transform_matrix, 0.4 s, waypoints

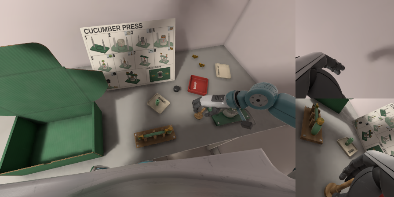R 336 -280 47, 0 0 -100, 58 82 0, 30, tips 16 25 124, 21 69 125, 4 71 125. L 580 61 601, 42 -11 -90, -87 22 -44, 96, tips 15 12 123, 21 -106 124, 4 -106 125. Base. Camera 125 -8 561, 52 -6 -85, -12 -99 0
right matrix: -0.817 0.576 0.004 0.336 0.576 0.817 -0.001 -0.280 -0.004 0.002 -1.000 0.047; gripper: 0.030; thumb: 0.016 0.025 0.124; index: 0.021 0.069 0.125; middle: 0.004 0.071 0.125
left matrix: -0.246 -0.873 0.422 0.580 -0.969 0.222 -0.106 0.061 -0.001 -0.435 -0.900 0.601; gripper: 0.096; thumb: 0.015 0.012 0.123; index: 0.021 -0.106 0.124; middle: 0.004 -0.106 0.125
base: 0.000 0.000 0.000

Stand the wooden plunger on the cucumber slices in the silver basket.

right matrix: -0.817 0.577 0.005 0.336 0.577 0.817 -0.001 -0.280 -0.005 0.002 -1.000 0.035; gripper: 0.031; thumb: 0.015 0.024 0.124; index: 0.021 0.071 0.125
left matrix: -0.246 -0.873 0.422 0.579 -0.969 0.222 -0.106 0.060 -0.001 -0.435 -0.900 0.601
